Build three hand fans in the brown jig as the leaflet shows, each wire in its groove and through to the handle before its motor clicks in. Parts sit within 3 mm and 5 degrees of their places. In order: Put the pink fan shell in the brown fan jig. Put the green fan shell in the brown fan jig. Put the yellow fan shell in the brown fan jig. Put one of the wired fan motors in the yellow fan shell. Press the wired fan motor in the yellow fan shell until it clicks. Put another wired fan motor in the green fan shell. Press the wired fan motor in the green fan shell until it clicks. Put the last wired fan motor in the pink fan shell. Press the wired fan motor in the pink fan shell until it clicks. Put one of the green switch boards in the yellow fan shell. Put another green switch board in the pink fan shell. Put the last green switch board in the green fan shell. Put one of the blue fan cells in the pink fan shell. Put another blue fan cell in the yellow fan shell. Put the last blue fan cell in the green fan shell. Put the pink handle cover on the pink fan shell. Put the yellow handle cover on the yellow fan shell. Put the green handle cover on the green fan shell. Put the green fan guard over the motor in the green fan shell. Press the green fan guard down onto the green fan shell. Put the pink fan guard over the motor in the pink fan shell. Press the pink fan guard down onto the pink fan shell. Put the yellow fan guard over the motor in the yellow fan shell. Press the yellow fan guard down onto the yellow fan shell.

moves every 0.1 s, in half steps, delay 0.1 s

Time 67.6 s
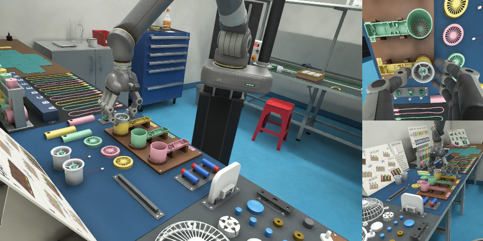C525 R457605475501600500424501436053t500461676i530536678m500537678r470536678e523463476

R502500499501490502500
hold
hold
hold
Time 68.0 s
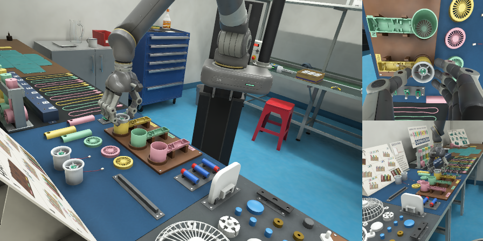C525 R457605475500600500428500430053t500461676i530536678m500537678r470536678e524463476

hold
hold
hold
hold
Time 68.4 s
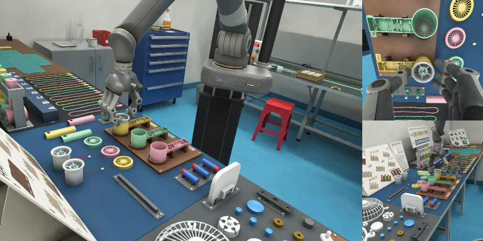C525 R457605475500600500428500430053t500461676i530536678m500537678r470536678e524463476

R502500499497542503500
R503502501492572506500
R502504499494534505500
R501504502499486503500
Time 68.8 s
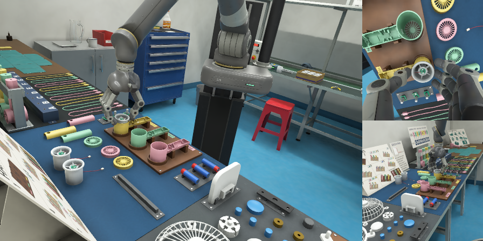C525 R458606475497600497411496456053t500461676i530536678m500537678r470536678e526463475

R500504500500464500500
R500504500500464500500
R500504500500492500500
R500504500501522497500m500499501
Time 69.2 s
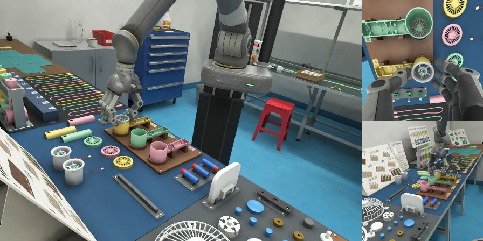C525 R457607475497600496422495438053t500461676i530536678m500537678r470536678e523462478

R501504497
R499504498502502499500
R500504500504496498500
R500506500t500501500m500498499
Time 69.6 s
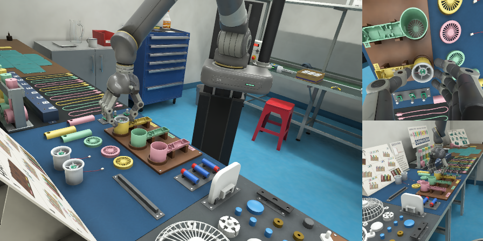C525 R457607475498600498417497445054t500461676i530536678m500538679r470536678e524463475

hold
hold
hold
hold
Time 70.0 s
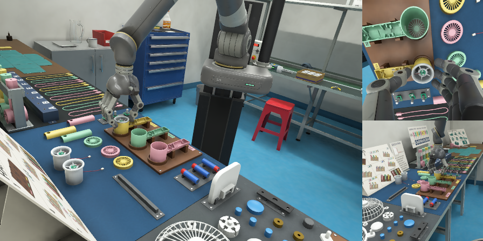C525 R457608475498600499417498444054t500461676i530536678m500538679r470536678e523464475

hold
Rt500495500i500506500m500504499r500506500
Rt500494500m500505499
Rm500505499
Rt500497500m500502500
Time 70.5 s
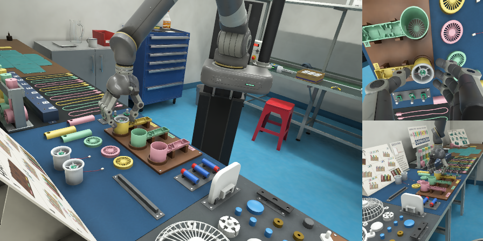C525 R457608475498600499417498444061t500457676i530541678m500541678r470540678e523464475

Rt500499500
hold
R500492500
R500478500
R498472501501500497500
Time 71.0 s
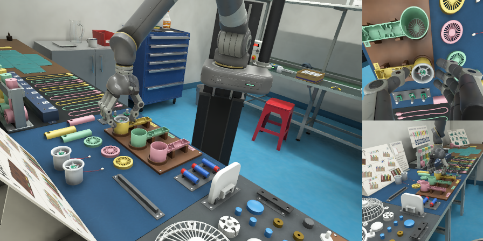C525 R457608475498600499417498444063t500455676i530542678m500542678r470541678e524464475

R497472499
R496480500502500499500
R498492501502500499500
hold
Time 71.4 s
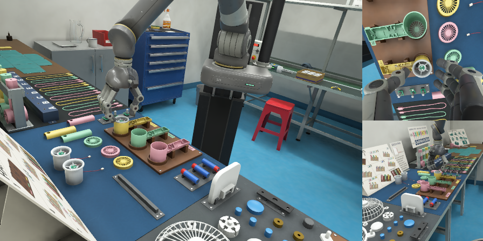C525 R457602475499600499417499444063t500455676i530542678m500542678r470541678e526462476

hold
hold
Rt500504500i500496500m500496500r500496500
Rt500512500i500488500m500488500r500488500
